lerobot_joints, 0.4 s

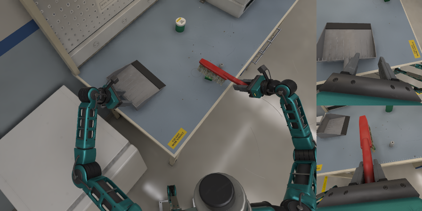R joints 52 43 -27 88 -104 75 -22, 598 -237 132, 52 53 -67, 71 -70 0, 26. L joints 65 48 -40 69 -88 87 -50, 584 300 123, 27 -55 -79, -90 -44 0, 56. Torso joints 178. Camera 159 175 973, 40 -3 -92, -9 -100 -1
{"right_j1.pos": 51.6, "right_j2.pos": 43.2, "right_j3.pos": -27.5, "right_j4.pos": 88.4, "right_j5.pos": -103.9, "right_j6.pos": 74.8, "right_j7.pos": -21.6, "right_grip.pos": 28, "left_j1.pos": 65.0, "left_j2.pos": 47.6, "left_j3.pos": -40.0, "left_j4.pos": 69.5, "left_j5.pos": -88.1, "left_j6.pos": 87.4, "left_j7.pos": -49.7, "left_grip.pos": 59, "t1.pos": 178.3}

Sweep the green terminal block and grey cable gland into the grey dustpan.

{"right_j1.pos": 52.3, "right_j2.pos": 44.1, "right_j3.pos": -27.1, "right_j4.pos": 83.4, "right_j5.pos": -112.7, "right_j6.pos": 70.4, "right_j7.pos": -13.2, "right_grip.pos": 0, "left_j1.pos": 63.0, "left_j2.pos": 50.2, "left_j3.pos": -38.4, "left_j4.pos": 59.0, "left_j5.pos": -88.6, "left_j6.pos": 81.9, "left_j7.pos": -54.4, "left_grip.pos": 59, "t1.pos": 178.8}
